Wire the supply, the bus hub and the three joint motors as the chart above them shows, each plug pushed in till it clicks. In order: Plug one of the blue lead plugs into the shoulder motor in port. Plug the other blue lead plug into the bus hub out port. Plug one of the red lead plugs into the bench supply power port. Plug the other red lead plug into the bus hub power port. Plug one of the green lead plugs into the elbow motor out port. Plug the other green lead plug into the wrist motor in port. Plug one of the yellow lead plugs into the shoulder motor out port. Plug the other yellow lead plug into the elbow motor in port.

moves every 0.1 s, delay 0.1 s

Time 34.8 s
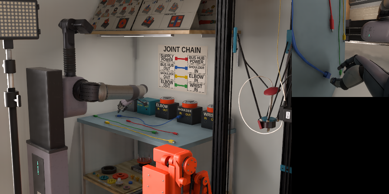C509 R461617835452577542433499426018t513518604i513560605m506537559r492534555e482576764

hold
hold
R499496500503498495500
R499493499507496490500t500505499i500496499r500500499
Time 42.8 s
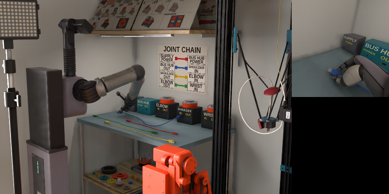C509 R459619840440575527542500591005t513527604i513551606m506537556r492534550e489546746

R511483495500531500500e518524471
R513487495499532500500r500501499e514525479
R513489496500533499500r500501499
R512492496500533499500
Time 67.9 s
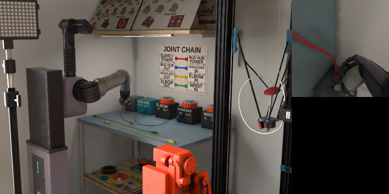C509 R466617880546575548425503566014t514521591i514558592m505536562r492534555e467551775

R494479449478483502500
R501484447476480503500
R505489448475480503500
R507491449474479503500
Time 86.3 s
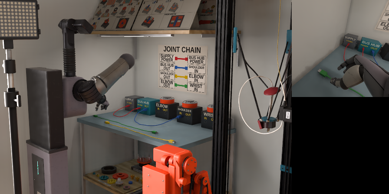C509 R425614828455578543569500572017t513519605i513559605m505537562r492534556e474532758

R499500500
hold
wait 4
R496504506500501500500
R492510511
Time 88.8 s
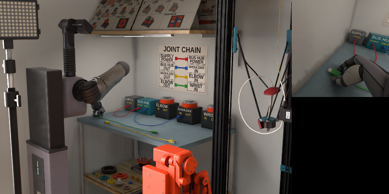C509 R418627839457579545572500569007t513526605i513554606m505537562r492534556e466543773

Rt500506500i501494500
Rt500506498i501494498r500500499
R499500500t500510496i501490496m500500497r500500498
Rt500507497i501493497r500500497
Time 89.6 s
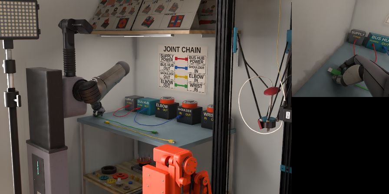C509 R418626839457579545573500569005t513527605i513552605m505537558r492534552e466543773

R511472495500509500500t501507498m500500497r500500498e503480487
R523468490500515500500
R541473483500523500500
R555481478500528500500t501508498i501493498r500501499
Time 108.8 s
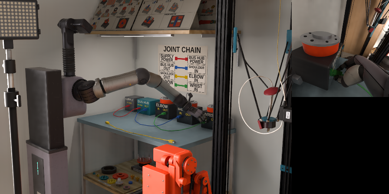C509 R584618762550578537558501419002t509530603i513551606m505537553r492536547e496549726

hold
hold
hold
hold
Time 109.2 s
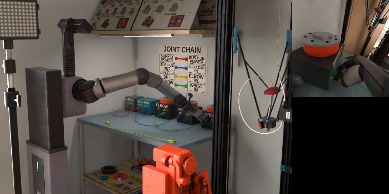C509 R584618762551578538558501419001t507530603i513551606m505537553r492536547e496549726

R501501504500498500500
R499500501500497500500
R498500499500496500500
R497500497500496500500
hold
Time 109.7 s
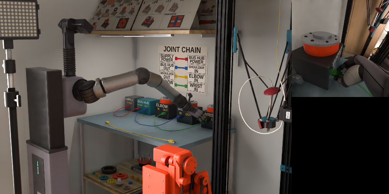C509 R584618762549578539561501421002t509530603i513551606m505537553r492536547e495548724

hold
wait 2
Rt503516494i503483493
R499500500t499500500i500500501
Rt500499500i500501500
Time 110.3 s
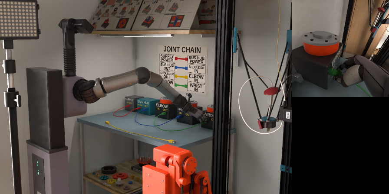C509 R584618761549578540562501422004t510529604i514552606m505537553r492536547e495547723

Rt500498500i499503500
Rt500497500i499503499
Rt500496500i499504499m500500502r500499502
R499498500t502495500i500502499m500499504r500499504
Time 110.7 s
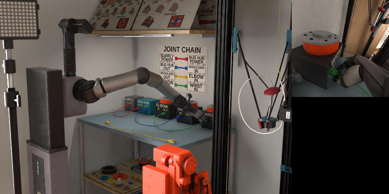C509 R584619761548578540562501422009t510525604i513555606m505537553r492536547e495548723

Rt502497501i500501500r500499504
Rm500500506r500499505
Rt501500500r500499504
R499498501m500500504r500499504
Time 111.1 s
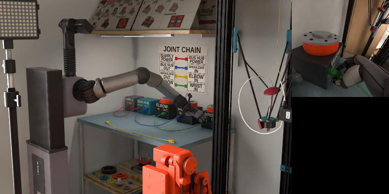C509 R584618761548578540562501422012t512522605i513557606m506537560r492534553e495547723

hold
Rm500500502
R498498500
hold
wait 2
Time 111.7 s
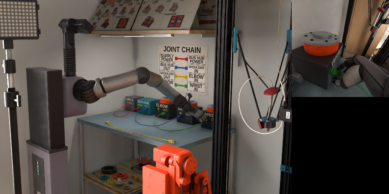C509 R584618761549578540562501422012t512522604i513557606m506537562r492534555e495547723

R491490493500502500500t501497501i500503500
R482482485500505500500
R469476474500512500500
R460476466500519500500t500499500
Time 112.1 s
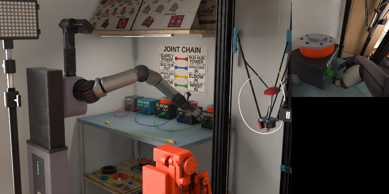C509 R579614757551578537557501418016t513520605i513559606m506537562r492534555e493542718

R456482462500525500500e488478475
R456489461500529500500
R458495462499531501500
R459497462499531501500
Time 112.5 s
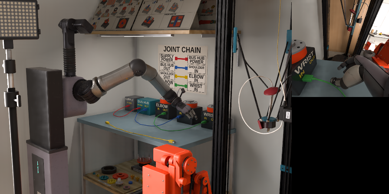C509 R565609743560578520529502404016t513519605i513560606m506537562r492534555e490535711

R459499463499531501500
R459500463499531501500
R460501463499532501500
R461503463499532501500
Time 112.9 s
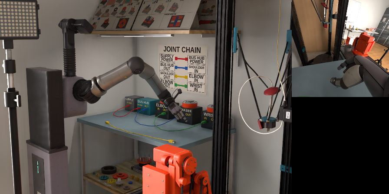C509 R551609729562578497493501400016t513519605i513560606m506537562r492534555e488533707

R462504464499532500500
R462506464499532501500
R463506465499532501500
R464507465500531501500
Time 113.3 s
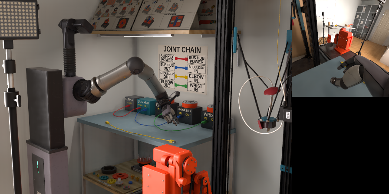C509 R538611716556579474456501410016t513519605i513560606m506537562r492534555e487533703

R467507469500528500500
R471506473499525500500
R477505478499520501500
R482503483499516501500
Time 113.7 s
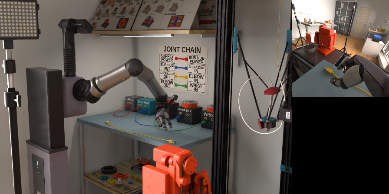C509 R528613705545579458431501427016t513519605i513560606m506537562r492534555e486535698

R489502490
R494500496500505500500
R498500499
hold
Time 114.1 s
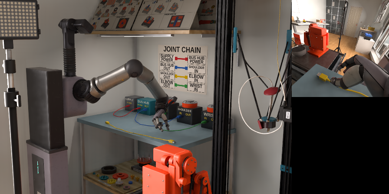C509 R525614702541579454425500434016t513519605i513560606m506537562r492534555e486536696

hold
hold
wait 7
R504507496500499500500
R509515490500498500500
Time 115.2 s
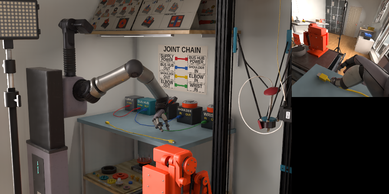C509 R525615702541579454425500434016t513519605i513560606m506537562r492534555e486536696

R513521486500498500500
R514522486500498500500
R512520488500498500500
R509518490
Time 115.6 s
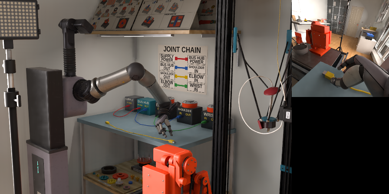C509 R530622697542579455427500432016t513519605i513560606m506537562r492534555e489540697

R506514493
R504510496
R502505498
hold
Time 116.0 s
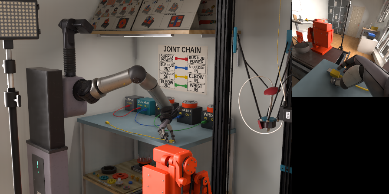C509 R532627695542579455427500431016t513519605i513560606m506537562r492534555e490543697

R499500500
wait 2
Rt500506500i500494500
hold
Rt500506500i500494500
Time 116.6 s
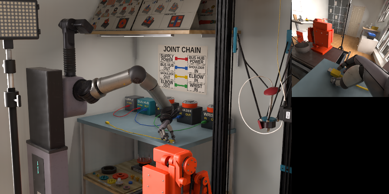C509 R532627695542579455427500431011t513523605i513556606m506537562r492534555e490543697

Rt499506500i500494500
Rt499505500i500494500
Rt499506500i501493500
Rt500505498i501495498
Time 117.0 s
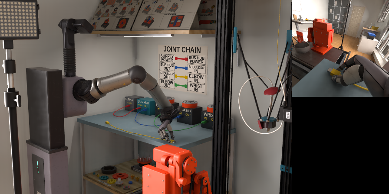C509 R532627695542579455427500431006t513526606i513552606m506537562r492534555e490543697

Rt500511496i502490496m500500498r500500498
Rt500514494i502486494m500500497
Rt500509497i501492497r500500497
Rt500507498i501493498m500500497
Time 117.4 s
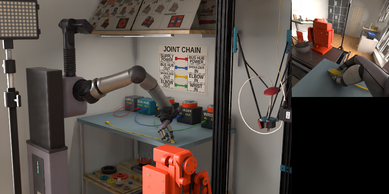C509 R532627695542579455427500431004t513527604i513551605m506537560r492534553e490543697

Rm500500497r500500498
R499495501500499500500r500500498
R499486501500498500500m500500497r500500498
R500476507500493500500e492488493
R501468517500487500500m500500498r500501498
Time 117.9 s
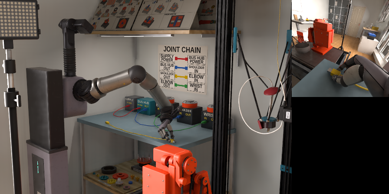C509 R532624695543579456428500430005t513527604i513551606m506537556r492534551e489541696

R504469531500480500500
R507476544499474500500
R509484554499470500500
R509489558500468500500
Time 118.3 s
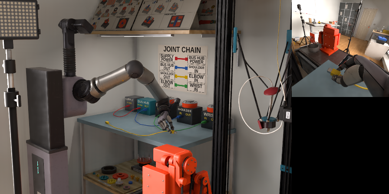C509 R535614709554579470452499412005t513527604i513551606m506537555r492535549e487535700

R510492560500467500500t501508498r500501499
R510493560500467500500m500501499
R510495561500467500500t501510497i501490497
R511498562500467501500t501511497i502489496m500501498
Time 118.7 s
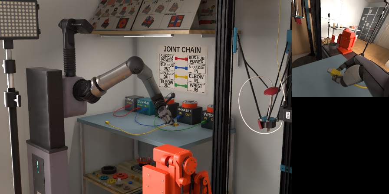C509 R539612728561579490485499401005t513527604i513551606m506537555r492536548e487531709

R511501563500467501500t501512496i502487495r500501499
R512503564501467501500t502514496i503486495
R512505564501467500500t502516495i503485495
R513507563501468500500i502486495
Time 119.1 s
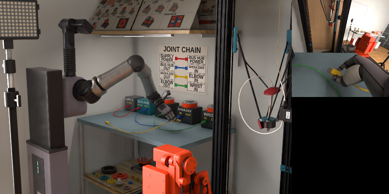C509 R543613751559580514524499403005t513527604i514550605m506538553r492537547e488531718

R516508559500470500500t502515495
R520509551500473500500i502485494
R522509540500479500500
R521508529501484500500
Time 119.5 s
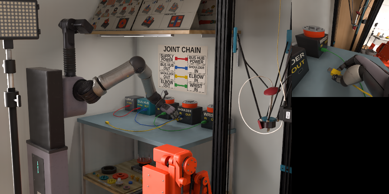C509 R549616771550580533556499417004t514528604i514551606m506538553r492537547e490535726

R516505519501490500500
R509502509
Rt501513496i500487495
Rt501508497i499492497
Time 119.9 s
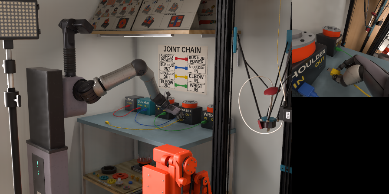C509 R554618778546580539565500424004t514528604i515551606m506538553r492537547e491537728

R499499500t502506498i500493498
Rm500499501r500499501
Rt501509498i501491498
Rt500511497i501489496
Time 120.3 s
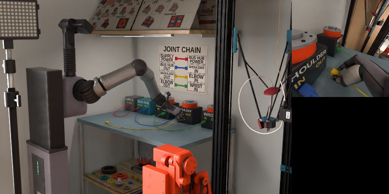C509 R554618778546580539565500424005t515527604i513551606m506537554r492536548e491537728

R499499500500499500500i502489496m500500499r500500499
Rt500512497i502488496
hold
hold
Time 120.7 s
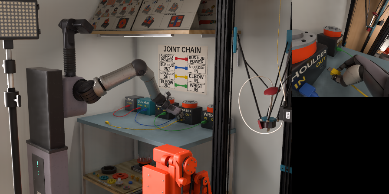C509 R554618778545580540566500425004t514527605i513551606m506537553r492536547e491537727

R504499505497496498500
R510499509495492496500
R511499511495493497500
R509499509497496498500
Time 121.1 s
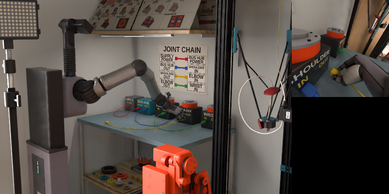C509 R557618780545580539570495429004t514528605i513551606m506537553r492536547e491538730

R506499507
R504499505
R503499504
R502499504
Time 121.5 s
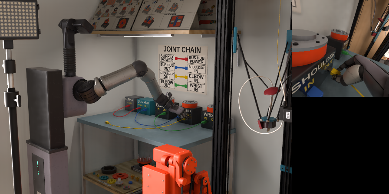C509 R559618782545580539571494430004t514528605i513551606m506537553r492536547e491540732

hold
hold
R500499502t501513495i502485494
Rt501516494i503483493
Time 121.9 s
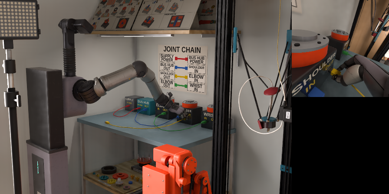C509 R559618783545580539571494430004t513528605i513551606m506537553r492536547e491540732

R500499502t502518493i504481492
Rt502520492i504479491
R500499503t503528487i504471485
R502499507500500500500t503529486i501470483
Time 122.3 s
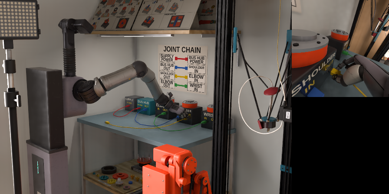C509 R559618783545580539571494430003t513528604i515551606m506537553r492536547e491540732

R503499508500501500500
R504499510500503500500t506529486m500501500
R504500511500503500500
R503500511500503500500
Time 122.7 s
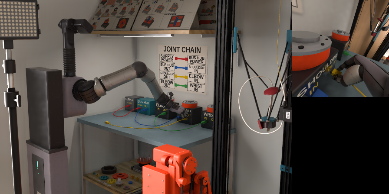C509 R560618784546581537569494428003t512529604i513551605m506538553r492536547e491541735

R504500511
hold
R505501510
R506501510
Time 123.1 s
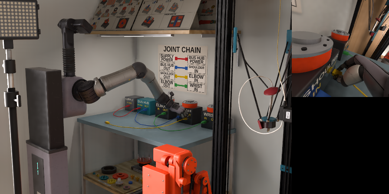C509 R561618785547581536567494426003t510530604i513552605m506538553r492536547e491542736

R506501510t505528486i506469484
R505501509
R504500508
hold
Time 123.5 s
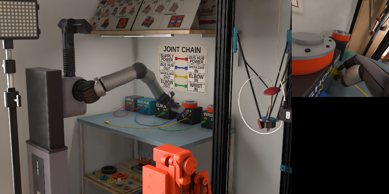C509 R562618786547581536567494426002t508531603i513552606m506538553r492536547e491543737

hold
Rt509526487
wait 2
R501501503
R499501500500497499500
R498500498
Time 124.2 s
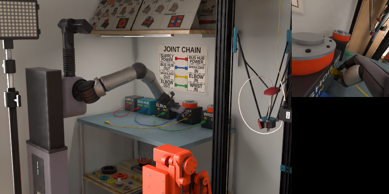C509 R562618786547581536568494427002t509530603i513552606m506538553r492536547e491542736

R497500497500496500500
R497500498
hold
Rt505521491i504475488
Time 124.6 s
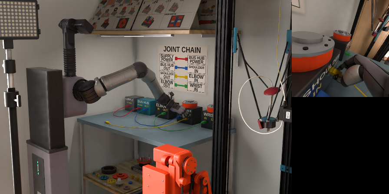C509 R561618785546581538570494429003t512530604i514552606m506538553r492536547e491541734

Rt504522491i504474488
Rt505525489i505471486
Rt505528486i506469483
Rt502515495i502483494
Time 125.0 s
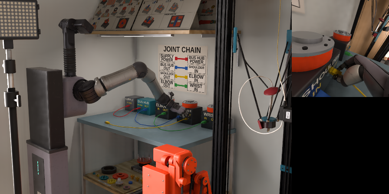C509 R561618785545581538570494429003t512530604i513552606m506538553r492536547e491541734

Rt500501500i501500500
R499499500t500499500i500502500
Rt500498500i500503500
Rt500497500i500503500
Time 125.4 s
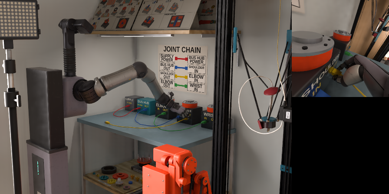C509 R561618785545581538570494429006t512527604i513555606m506538553r492536547e491541734

R499499500t501495500i500503500m500499502r500499502
Ri500502499m500499505r500499504
Ri500500499r500498505
Rm499500505r500499505
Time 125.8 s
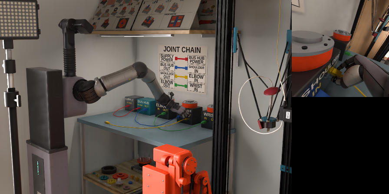C509 R561619785545581538570494429011t512523604i513557605m506537557r492534550e491541734

Ri499499500m499500505r500499505
R494494497500501501500t500496500i499503500
R486485490500503503500
R473477486501507507500
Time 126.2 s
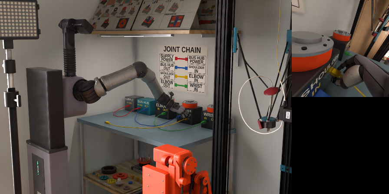C509 R560617784545581537569495428015t512520604i513559605m505537561r492533555e491539733

R457474485501513512500m500500501
R445478490501517518500
R439486496501520521500
R437492502501521523500
